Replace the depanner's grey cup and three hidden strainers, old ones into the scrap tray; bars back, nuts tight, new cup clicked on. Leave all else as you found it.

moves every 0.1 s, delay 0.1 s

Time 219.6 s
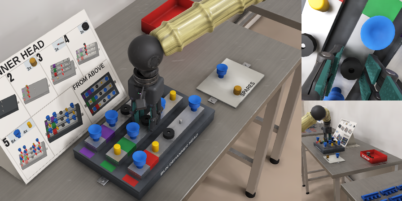C544 R502738468500600500403500524038e607655524

R500500499500447500500e497521513
R500501499500447499500e497519511
R500500500500447499500e497518510
R500499500500447500500
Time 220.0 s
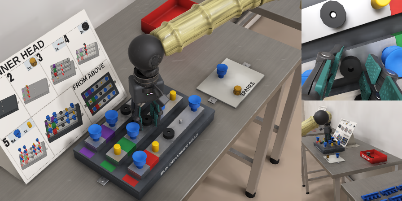C544 R502738468500600500420500439038e605664529

R500500500500447500500e498517509
R500500499500448500500
R500501500500448500500e497516507
R500500499500447500500e497516507
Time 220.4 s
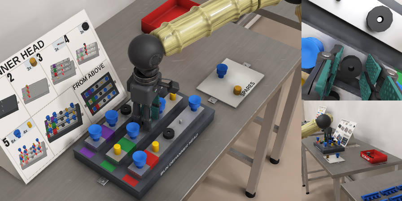C544 R502738468500600500477500403038e604671532

R500500500500447500500e496515506
R500500500500447500500e497514506
R500500500500447500500
R500500499500448500500e497513504
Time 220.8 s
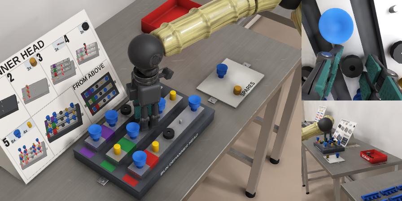C544 R502738468500600500554500416038e603676535

R500500499501447500500
R500500500501447500500e496514504
R500500499500448500500
R500501500500448499500e497513504
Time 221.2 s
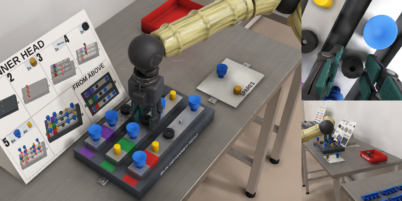C544 R502738468500600500598500479038e602682537

R500500500500447499500
R500500500500447500500e497512503
R500499499500447500500
R500500500500447500500e498511503
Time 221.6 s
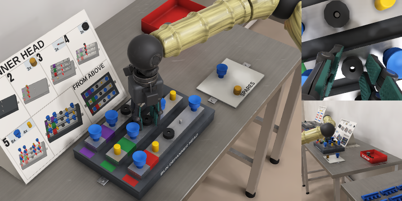C544 R502738468500600500577500563038e601687538

R500500500500448500500
R501500500500448500500e498512503
R500499499500454500500
R500500499500473499500
